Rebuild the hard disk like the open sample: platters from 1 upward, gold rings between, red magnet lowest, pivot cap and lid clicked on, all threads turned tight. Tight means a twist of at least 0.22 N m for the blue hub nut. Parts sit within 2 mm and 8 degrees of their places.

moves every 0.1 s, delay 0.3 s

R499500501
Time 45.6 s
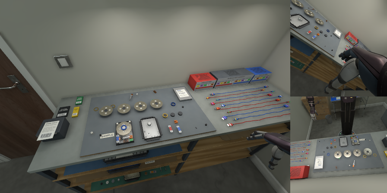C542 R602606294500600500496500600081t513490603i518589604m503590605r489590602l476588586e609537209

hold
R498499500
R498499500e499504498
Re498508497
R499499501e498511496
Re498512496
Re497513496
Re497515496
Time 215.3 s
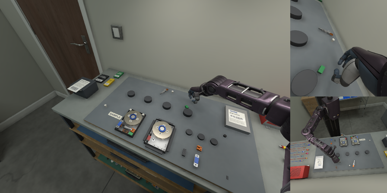C542 R571617373500600499490501599007t515526591i515553592m505537562r492534555l482533550e594559289

R508511508501505499500
R502504502
hold
hold
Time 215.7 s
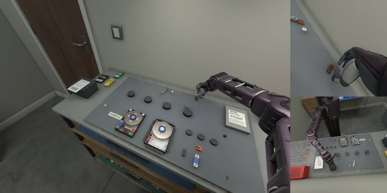C542 R583621383500600499512501599007t515526591i515553592m505537562r492534555l482533550e587562295

hold
hold
R498499499
hold
hold
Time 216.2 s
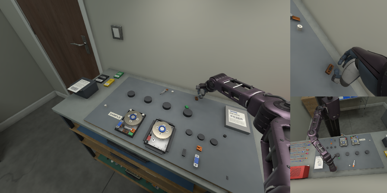C542 R583622384500600500512500599007t515526591i515553592m505537562r492534555l482533550e587562295

hold
R495503498500501500500
R493507498
R494509498
R497508499
R498506499
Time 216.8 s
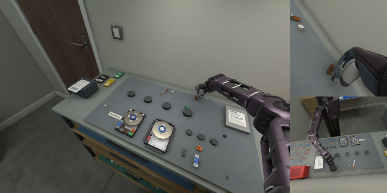C542 R581623384500600500513500599007t515526591i515553592m505537562r492534555l482533550e586563296

R498503499
R499501499
hold
hold
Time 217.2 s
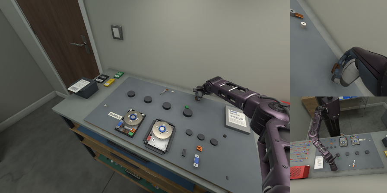C542 R581626384500600500513500599007t515526591i515553592m505537562r492534555l482533550e586565296

hold
Rt499504500i500495500
hold
Ri501495500
Rt500503500i501495500
Ri500495500
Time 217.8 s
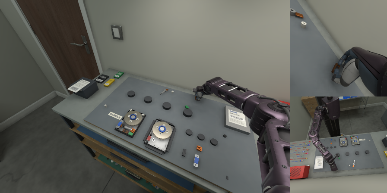C542 R581626384500600500513500599004t515527591i515551592m505537562r492534555l482533550e586565296

Rt501499499i500499499
Rt501502498i501497498m500500499
Rt501505496i501495496m500500497r500500498l501500498
Rt501507496i501494496
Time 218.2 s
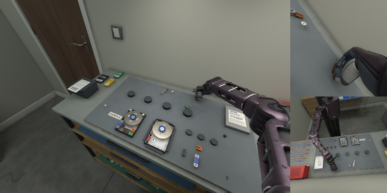C542 R581626384500600500513500599001t514529591i515547593m505537562r492534555l482533550e586565296

Rm500500497r500500497
R499497499t500508497i501493497m500500497l501500498
R498488498r500500498
R494478495500498500500m500500497r500500498l500500498
